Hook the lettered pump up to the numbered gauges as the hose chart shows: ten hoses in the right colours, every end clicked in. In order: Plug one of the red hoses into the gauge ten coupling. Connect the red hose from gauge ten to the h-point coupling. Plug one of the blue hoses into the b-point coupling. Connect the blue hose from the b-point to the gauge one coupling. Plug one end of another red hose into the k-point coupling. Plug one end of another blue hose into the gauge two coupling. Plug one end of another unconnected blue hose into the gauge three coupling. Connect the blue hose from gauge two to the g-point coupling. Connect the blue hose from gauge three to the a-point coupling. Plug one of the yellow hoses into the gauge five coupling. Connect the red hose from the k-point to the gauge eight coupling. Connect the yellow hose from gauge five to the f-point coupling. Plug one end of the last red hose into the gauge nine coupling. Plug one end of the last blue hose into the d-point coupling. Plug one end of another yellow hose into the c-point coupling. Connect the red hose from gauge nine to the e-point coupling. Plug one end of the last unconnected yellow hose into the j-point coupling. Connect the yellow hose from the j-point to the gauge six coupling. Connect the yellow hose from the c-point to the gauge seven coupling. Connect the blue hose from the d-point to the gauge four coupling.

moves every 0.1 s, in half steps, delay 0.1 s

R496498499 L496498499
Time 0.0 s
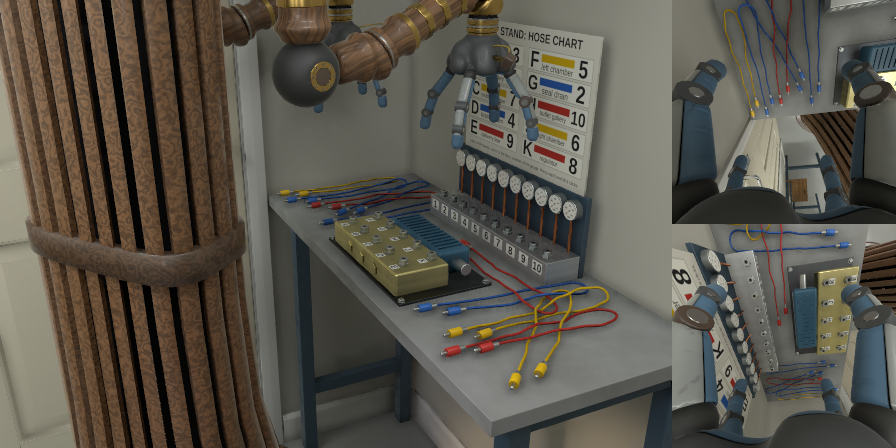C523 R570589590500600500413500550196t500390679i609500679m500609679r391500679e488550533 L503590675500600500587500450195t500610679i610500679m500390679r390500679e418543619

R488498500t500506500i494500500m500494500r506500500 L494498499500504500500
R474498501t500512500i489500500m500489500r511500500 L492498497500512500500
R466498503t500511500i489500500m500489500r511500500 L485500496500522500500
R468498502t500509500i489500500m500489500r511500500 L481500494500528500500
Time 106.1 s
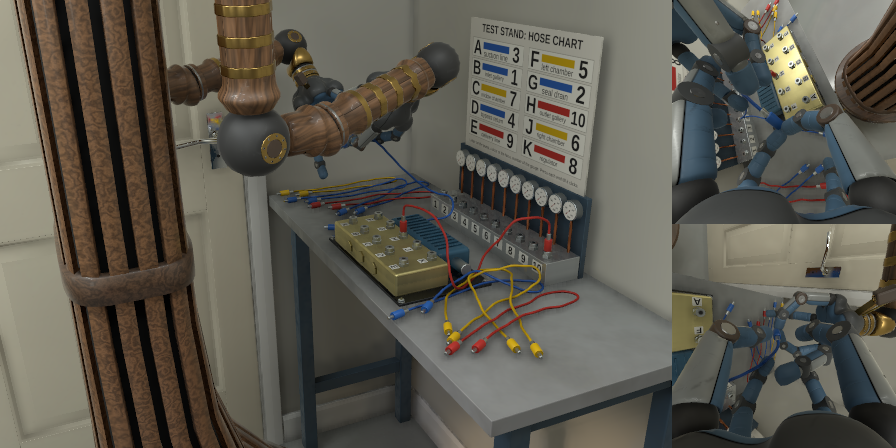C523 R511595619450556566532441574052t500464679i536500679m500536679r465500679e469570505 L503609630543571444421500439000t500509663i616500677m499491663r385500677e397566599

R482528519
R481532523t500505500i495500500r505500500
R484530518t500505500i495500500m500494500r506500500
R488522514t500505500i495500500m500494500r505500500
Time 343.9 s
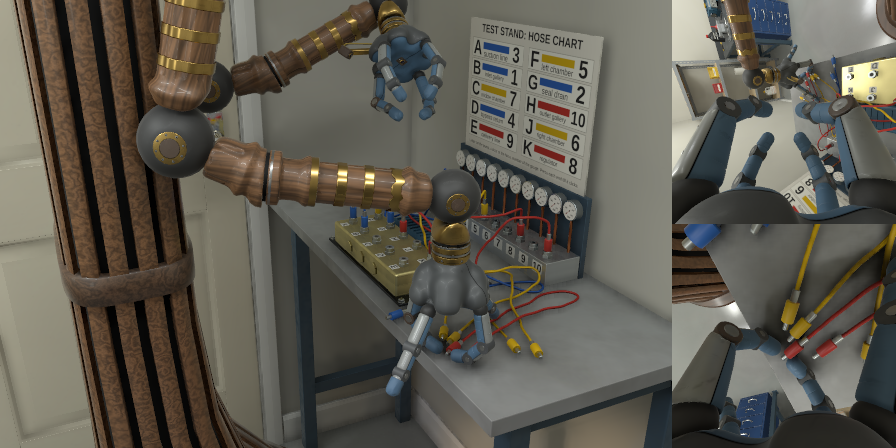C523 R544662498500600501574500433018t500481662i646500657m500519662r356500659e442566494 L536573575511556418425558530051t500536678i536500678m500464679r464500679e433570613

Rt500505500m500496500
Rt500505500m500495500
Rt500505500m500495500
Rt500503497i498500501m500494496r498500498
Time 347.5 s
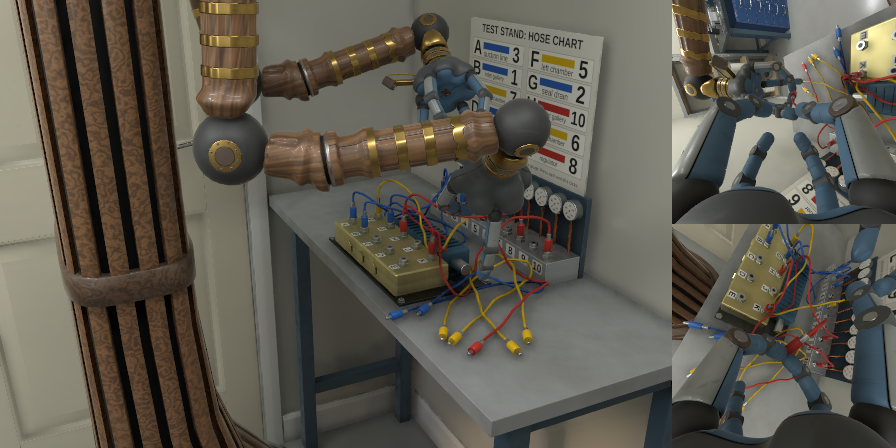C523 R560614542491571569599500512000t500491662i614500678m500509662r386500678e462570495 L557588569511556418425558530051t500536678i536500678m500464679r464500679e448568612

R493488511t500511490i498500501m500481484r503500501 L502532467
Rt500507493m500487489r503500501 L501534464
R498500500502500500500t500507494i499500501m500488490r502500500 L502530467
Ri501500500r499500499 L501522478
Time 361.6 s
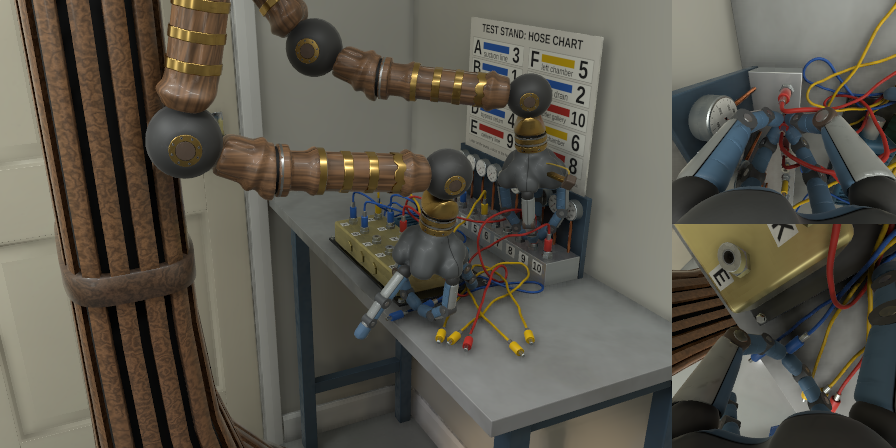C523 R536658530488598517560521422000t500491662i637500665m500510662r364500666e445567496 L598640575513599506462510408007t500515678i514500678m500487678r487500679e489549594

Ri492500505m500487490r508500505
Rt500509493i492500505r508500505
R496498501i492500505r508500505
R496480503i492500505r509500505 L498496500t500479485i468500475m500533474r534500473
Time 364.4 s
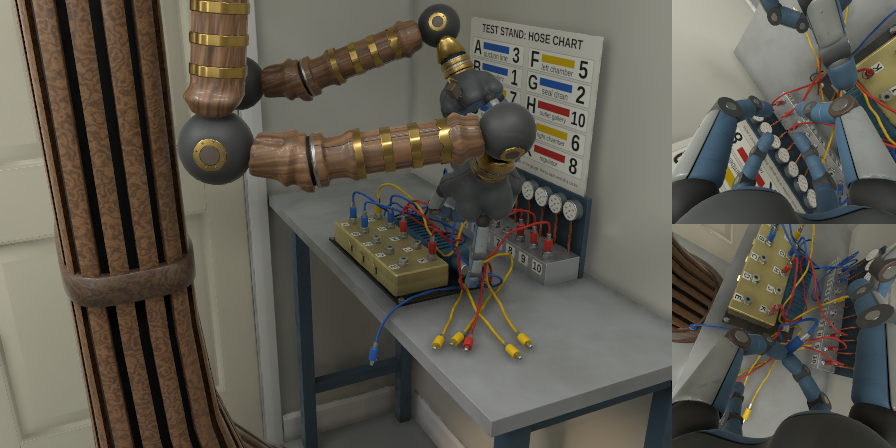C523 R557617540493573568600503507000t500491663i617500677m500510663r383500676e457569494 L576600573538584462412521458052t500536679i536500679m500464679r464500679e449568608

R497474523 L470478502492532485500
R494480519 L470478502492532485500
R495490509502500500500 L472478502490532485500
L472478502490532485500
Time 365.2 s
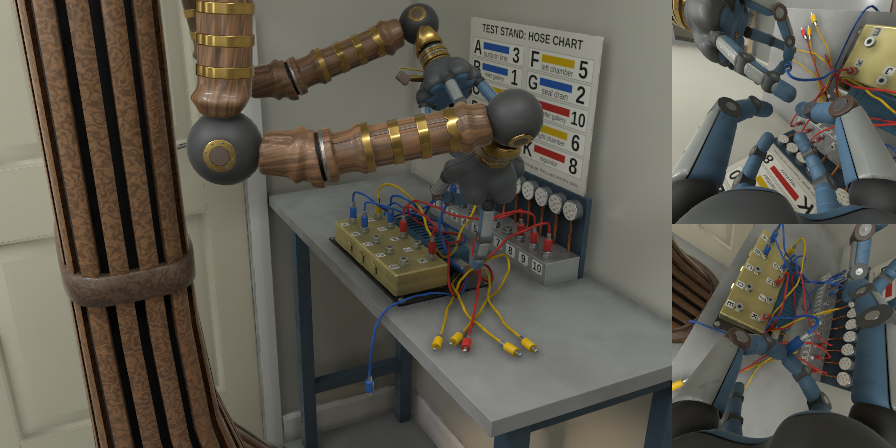C523 R557611545491571570599500513000t500491663i617500677m500510663r383500676e459570495 L564591573530569434408540500052t500536679i535500679m500464679r464500679e442569611

L474480501492532485500
L474478499490532485500
L474478499490532485500
L476494489492528489500
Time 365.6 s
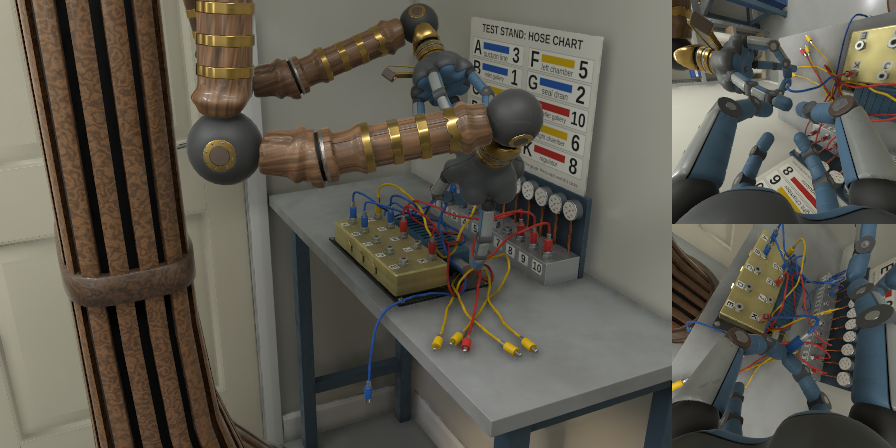C523 R557611545491571570599500513000t500491663i617500677m500510663r383500676e459570495 L558586573520561423416551518052t500536679i535500679m500464679r464500679e444569612

L484514472495524491500
L494532456495516495500
L501546449498506498500
L502546453
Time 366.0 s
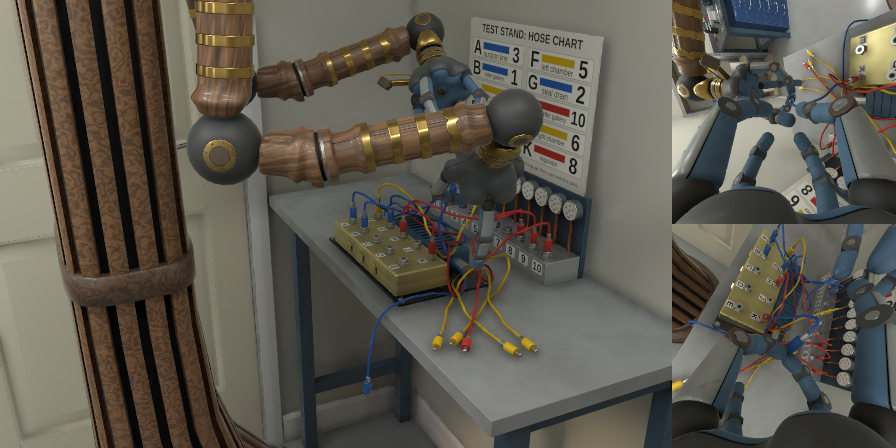C523 R557611545491571570599500513000t500491663i617500677m500510663r383500676e459570495 L555589567510556418425558530052t500536679i535500679m500464679r464500679e446569612

L501536464
L501522478
L499510490
hold
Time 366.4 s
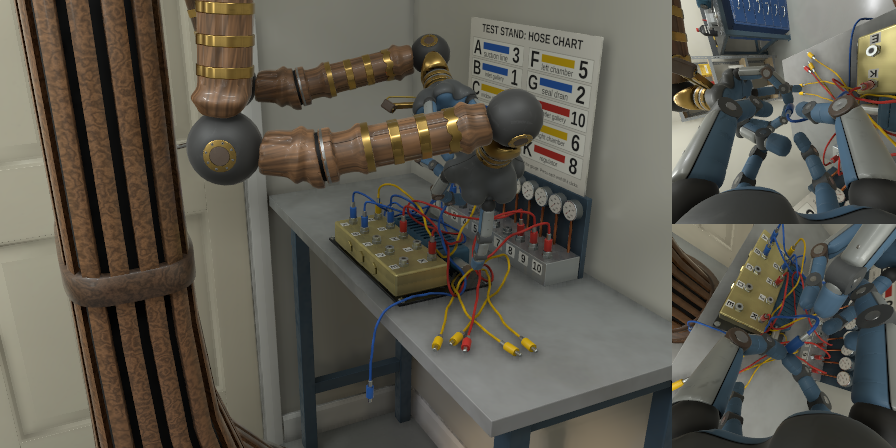C523 R557611545491571570599500513000t500491663i617500677m500510663r383500676e459570495 L556597558510556418425558530052t500536679i535500679m500464679r464500679e445569611

L498500500
hold
hold
L496498501
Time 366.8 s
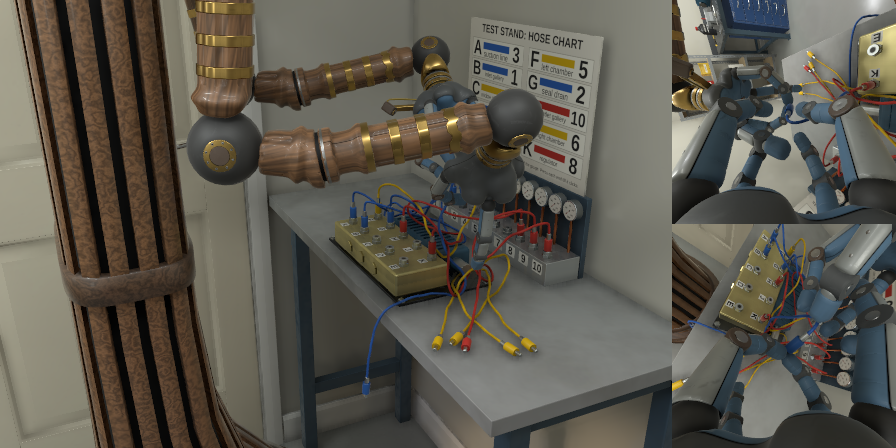C523 R557611545491571570599500513000t500491663i617500677m500510663r383500676e459570495 L556597558510556418425558530052t500536679i535500679m500464679r464500679e445569611

Lt500499500i498500500m500502500r501500500
L497508492t500495500i494500500m500506500r505500500
L499522478
L498528472t500495500i494500500m500506500r505500500
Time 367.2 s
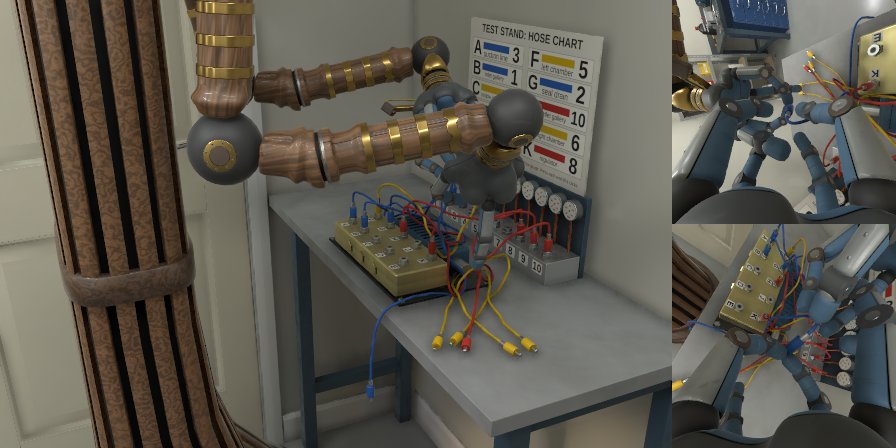C523 R557611545491571570599500513000t500491663i617500677m500510663r383500676e459570495 L556598557510556418425558530049t500535679i534500679m500466679r465500679e445569611

L499526474t500495500i494500500m500506500r505500500
L497522480t500495500i494500500m500506500r505500500
L498514486t500495500i494500500m500506500r505500500
L499506494t500495500i494500500m500506500r505500500
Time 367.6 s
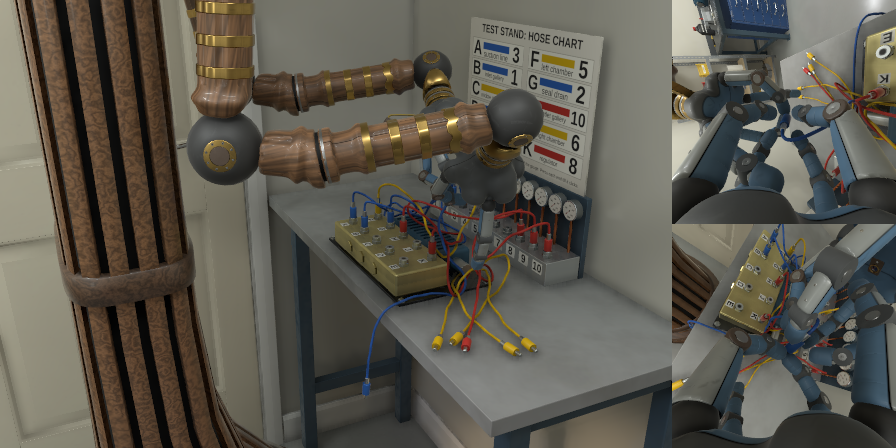C523 R557611545491571570599500513000t500491663i617500677m500510663r383500676e459570495 L556604551510556418425558530035t500528679i527500679m500473679r471500679e445569610

Lt500495500i494500500m500506500r505500500
Lt500495500i493500500m500506500r506500500
L496498501t500495500i493500499m500507499r506500500
Lt500495500i493500499m500507499r506500500
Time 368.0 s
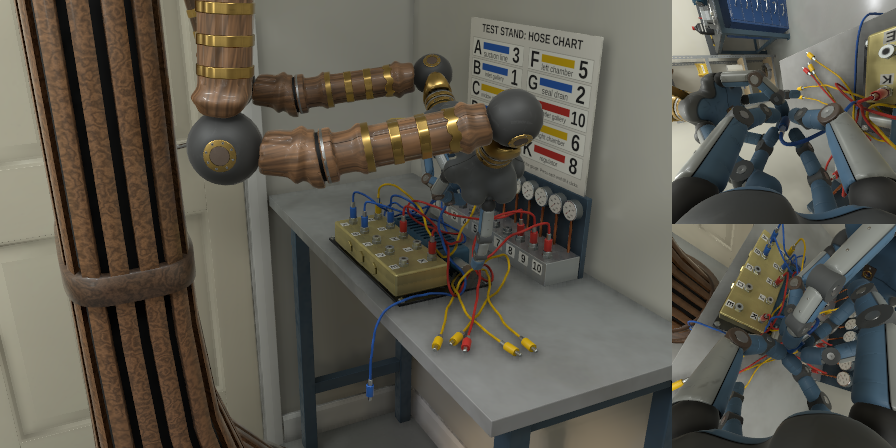C523 R557611545491571570599500513000t500491663i617500677m500510663r383500676e459570495 L556605550510556418425558530023t500522679i520500680m500480680r477500679e445569610

Lt500495499i493500499m500506499r506500499
Lt500494500i497500500m500501500r506500500
Lt500495500i500500499r503500499
Lt500498499i494500497m500506497r505500497
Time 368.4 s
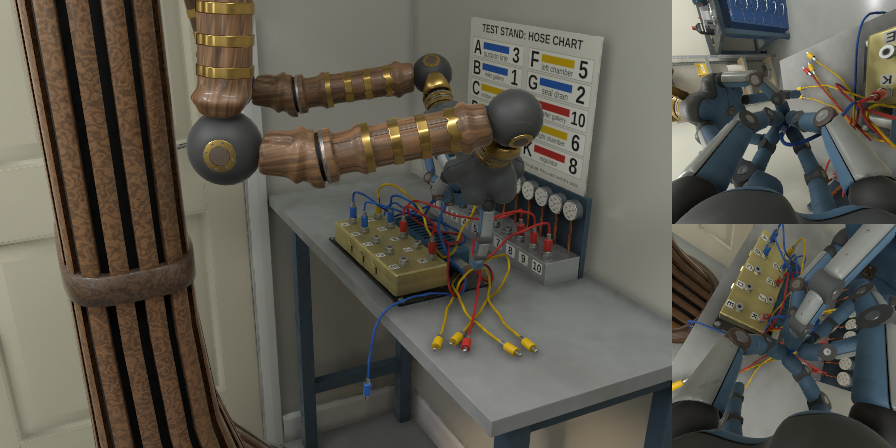C523 R557611545491571570599500513000t500491663i617500677m500509663r383500676e459570495 L556605550510556418425558530012t500516679i515500680m500484680r483500680e444569610

L498500500t500488491i476500485m500524485r521500486
Lt500480485i465500476m500535476r532500477
Li467499477r531500479
Li467499477r531500479
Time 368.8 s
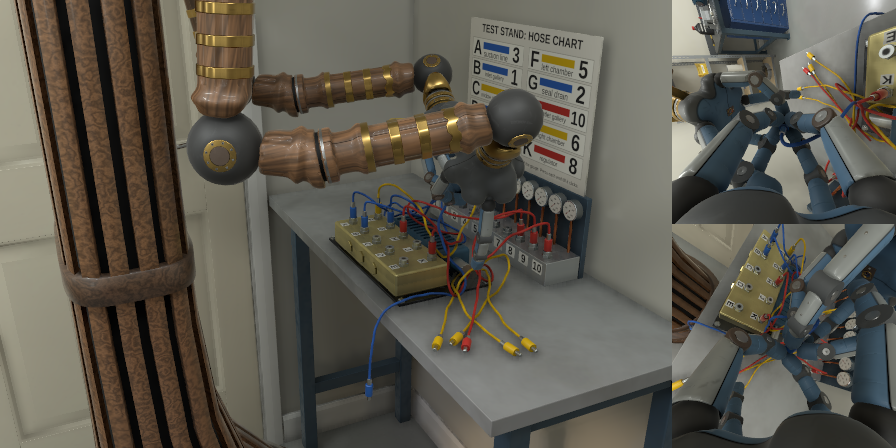C523 R557611545491571570599500513000t500491663i617500677m500509663r383500676e459570495 L556605550510556418425558530009t500514678i513501679m500486679r485500678e445569610

Lt500480487i467499476r531500478
Lt500480486i466499475m501533476r532500477
Lt500479486m501534475
Li465499474r533500476
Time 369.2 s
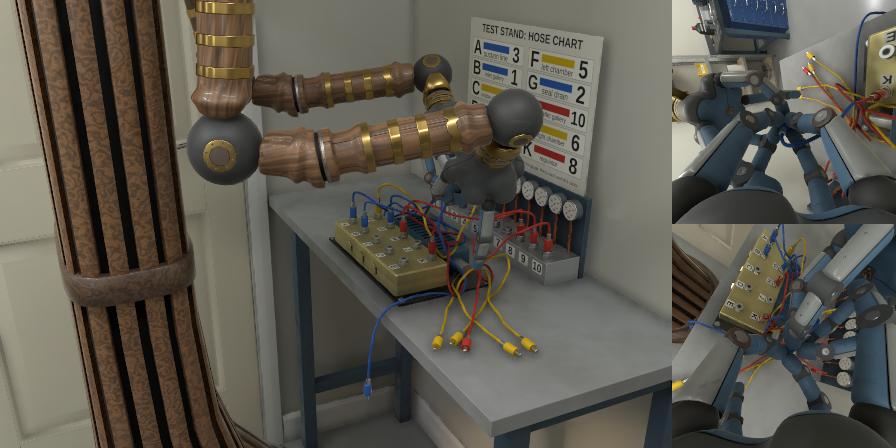C523 R557611545491571570599500513000t500491663i617500677m500509663r383500676e459570495 L556605550510556418425558530008t500514678i513501679m500486678r485500678e445569610

Lt500478485i464499473m501535474r534500475
Li463499472m501536473r535500474
Lt500477484i463499471m501537472
Li462499471r536500473
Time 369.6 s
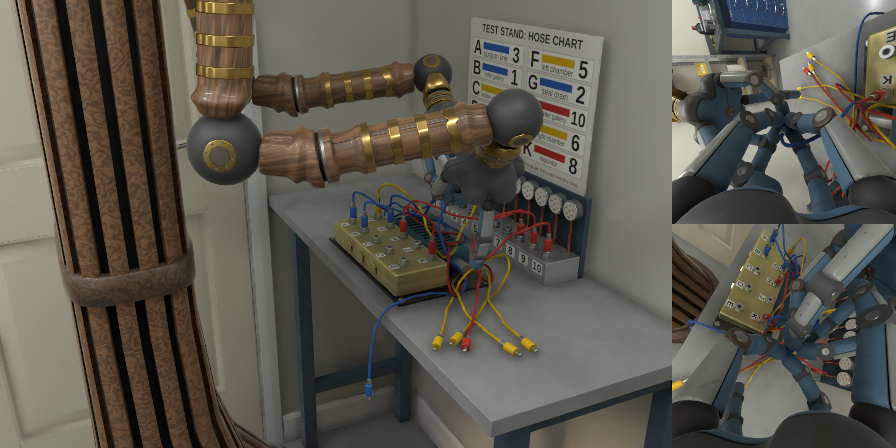C523 R557611545491571570599500513000t500491663i617500677m500509663r383500676e459570495 L556605550510556418425558530008t500514677i513501679m500486678r485500678e445569610

Rt500509492m500484487 Lt500476483i461499469m501538470r537500472
R498500498t500500501m500499500 Lm501539470
Rt500499500m500501500 Lt500475482i460499468m501539469r538500470
R498500498t500498500m500502500 Lt500474481i458499466m501541467r540500469
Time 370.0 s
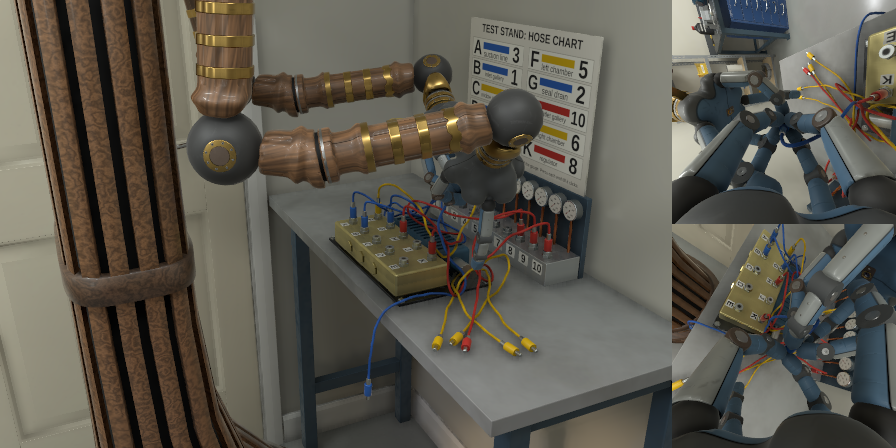C523 R557611545491571570599500513000t500491663i617500677m500509663r383500676e459570495 L556606550510556418425558530008t500514677i513501679m500486678r485500678e445569610

R499508490t500497499m500503499
R501518476t500497500m500504500
R505510459t500492500i512500494m500508500r488500494
R507486445i519500489r483500491
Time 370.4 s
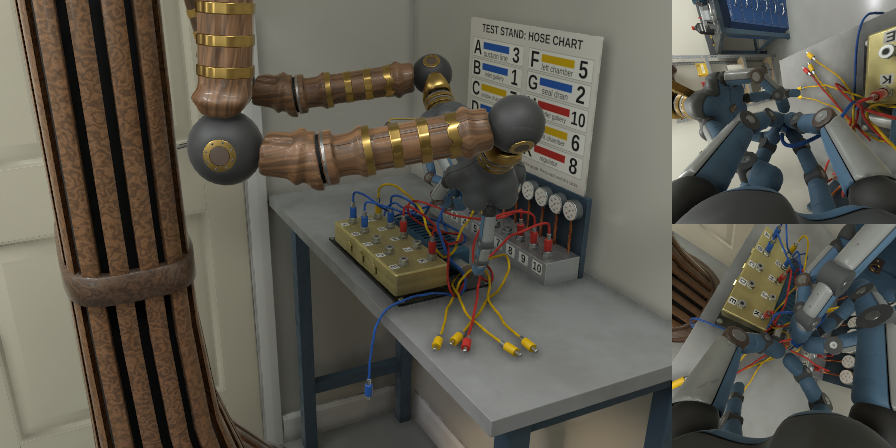C523 R558614542491570570599500513005t500488663i617500677m500512663r383500676e460570495 L556605550511556418425558530008t500514677i513501678m500486678r485500678e445569610

R506468441i520500488r483500490
R506466443i516500489r484500489
R504472451i512500491r487500490
R501478466i508500493r490500492
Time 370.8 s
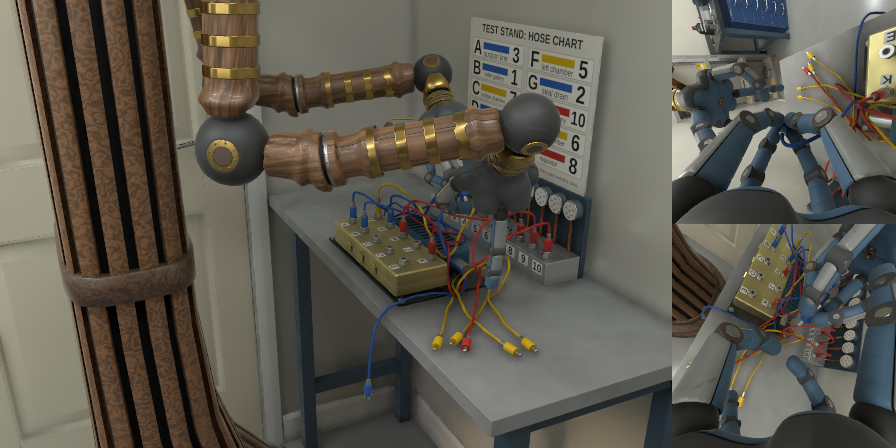C523 R559609529491570571599500513018t500481663i637500665m500519663r365500666e463570495 L556605550510556418425558530008t500514677i513501678m500486678r485500678e445569610

R502484482r494500495
R501490492
R497494496i502500499
hold
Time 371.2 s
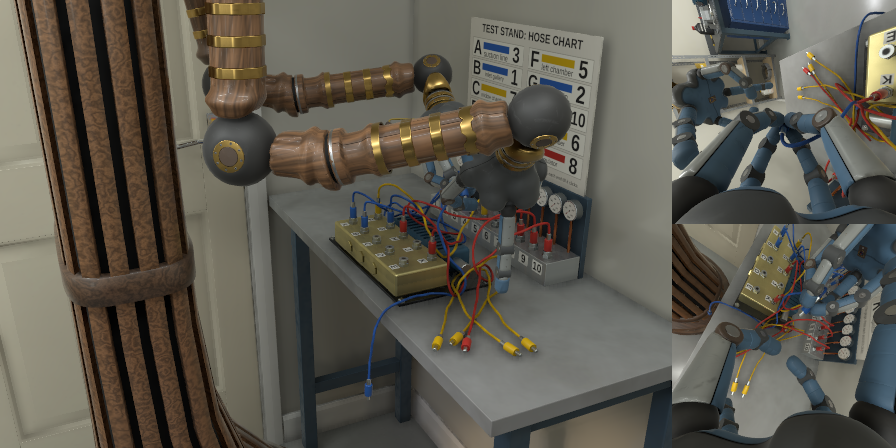C523 R560605523491570570599500513018t500481663i645500658m500519663r354500658e465570495 L556605550510556418425558530008t500514677i513501678m500486678r485500678e445569610

hold
hold
R491512493492504501500 L487500508508498501500
R482526486484508500500 L474504516517494504500
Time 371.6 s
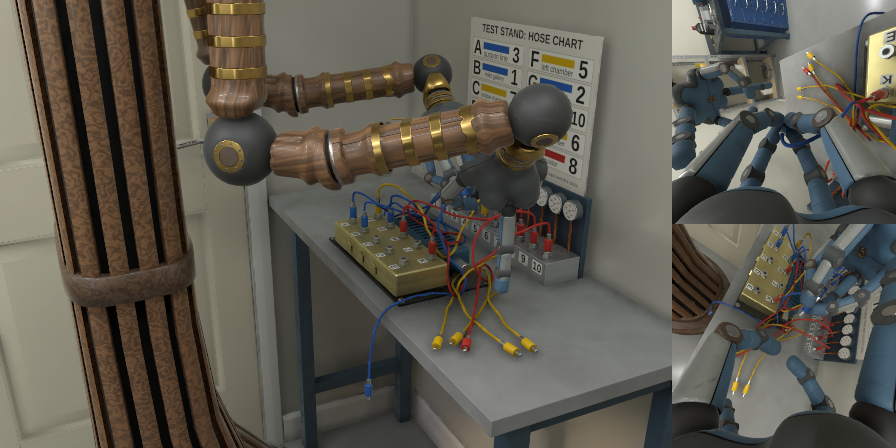C523 R560605523491570570599500513018t500481663i646500658m500519663r354500658e465570495 L556605550510556418425558530008t500514677i513501678m500486678r485500678e445569610

R473536479478512501500 L462506519523492507500
R471544476474514501500 L455506522529492508500
R470550474472516502500 L453508526531492508500
R470552472470516502500 L453510526534490510500i459498466r539499468
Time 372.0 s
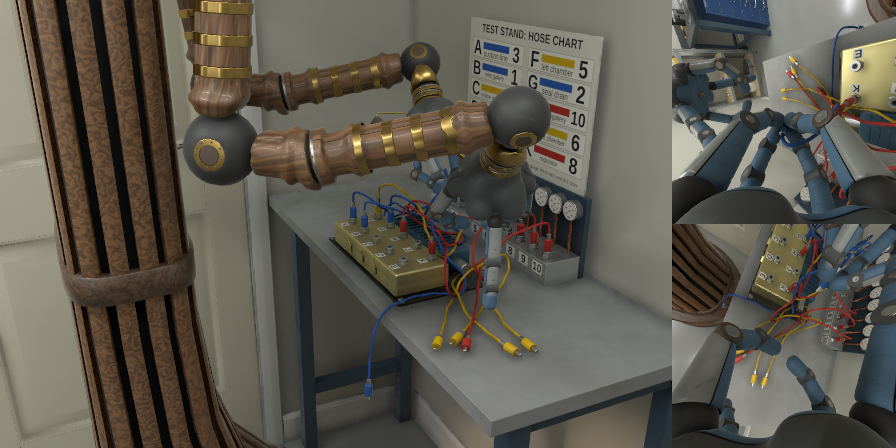C523 R556614518495580559600503504018t500481663i646500658m500519663r354500658e457569494 L549607555512570429420549535008t500514677i512501678m500486678r485500678e437570610

R470552470468516502500 L453510528534490512500
R470552472468516500500 L455510528534490510500
R470552472470516500500 L453512526534490510500
R468552472470516502500 L453510526534490510500
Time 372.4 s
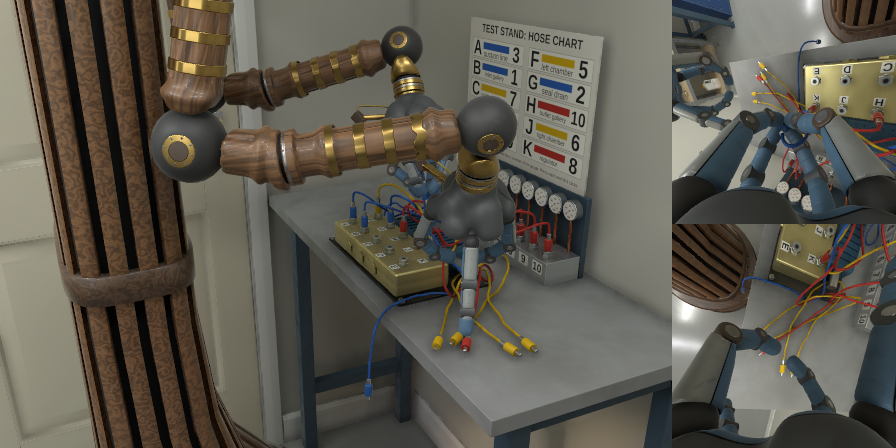C523 R549627511499592539599505491018t500481663i646500658m500519663r354500658e446567492 L540610562512586450415534539008t500514677i513500678m500486678r485500678e430570610

R468552472470516502500 L453510526534492512500
R470552472470516502500 L455514524536492511500i459500466m500541467r540500468
R472550473470516502500 L459528522534490510500
R474546475474514501500 L464546515529492508500
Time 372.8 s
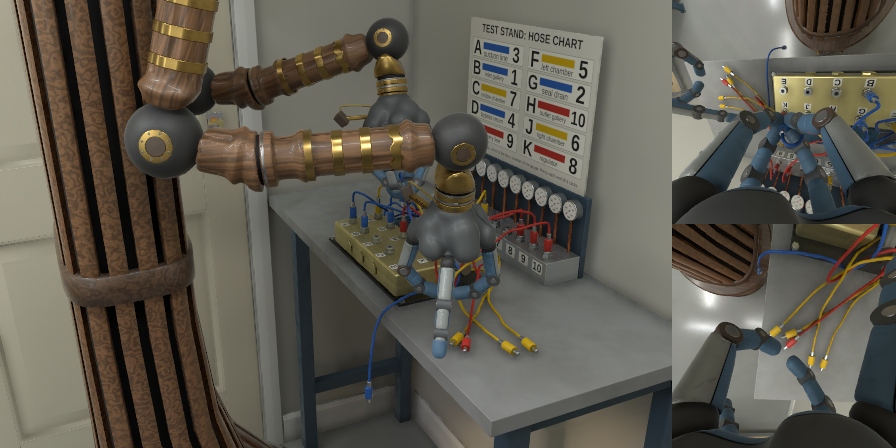C523 R543639504500598518597504478018t500481663i646500658m500519663r354500658e439565490 L530614569508596474410518539008t500514677i513501678m500486678r485500678e426570610

R477536481480510501500 L478562505517496506500
R484526488484508500500 L493566495506498501500
R491516493 L499556496502500500500
R496510499 L500540498
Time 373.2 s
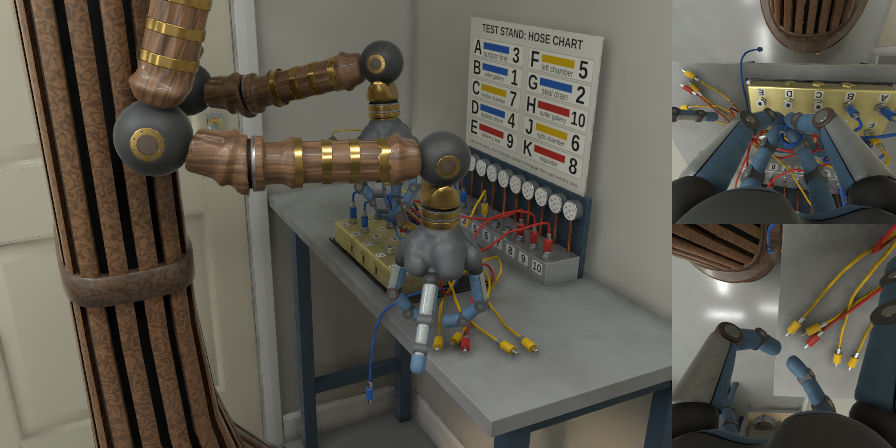C523 R539648499500600501595501469018t500481663i646500658m500519663r354500658e436564490 L525627570505599488408509537008t500514677i513501678m500486678r485500678e423570610

R496504501 L498522500
R496500501 L496508501
hold
L498500500
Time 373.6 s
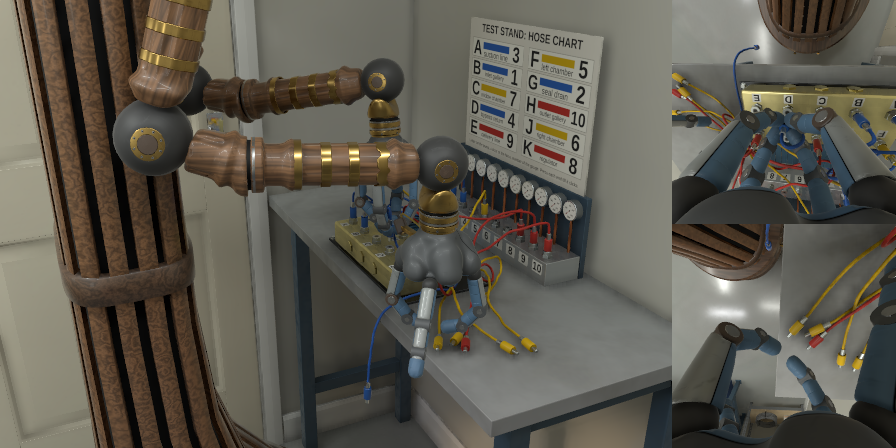C523 R538649498500600501595500468018t500481663i646500658m500519663r354500658e436564490 L525633570505599488408509538008t500514677i513501678m500486678r485500678e423570610

hold
hold
hold
R501510506497494496500 L496506503498500498500
